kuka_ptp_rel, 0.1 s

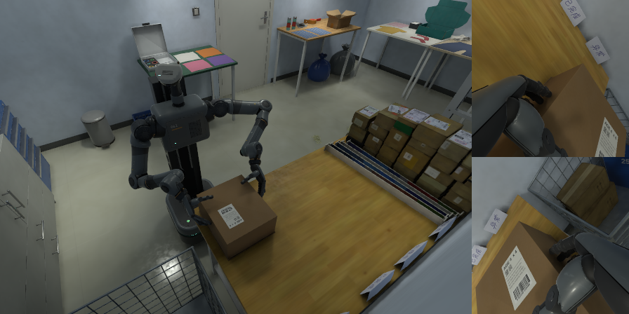R joints 8 24 -19 128 25 -69 118, 574 -87 154, 38 88 -27, 66 -46 -59, 96, tips 17 -13 122, 29 106 123, 6 105 124, -18 107 121. L joints 22 81 -44 131 28 -33 164, 568 152 151, 42 -86 -27, -63 -50 60, 96, tips 16 12 122, 29 -106 123, 6 -106 125, -18 -107 121. Torso joints 552. Base. Camera 1210 -308 1103, -64 37 -68, 50 87 0

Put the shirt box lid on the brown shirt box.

R: PTP_REL {A1 0.12, A2 -0.06, A3 -0.07, A4 -0.19, A5 -0.04, A6 0.05, A7 0.01}
R: SET_middle({middle_x 0.0, middle_y 1.5, middle_z 0.1})
L: PTP_REL {A1 0.05, A2 -0.03, A3 -0.04, A4 -0.06, A5 0.05, A6 0.01, A7 -0.04}
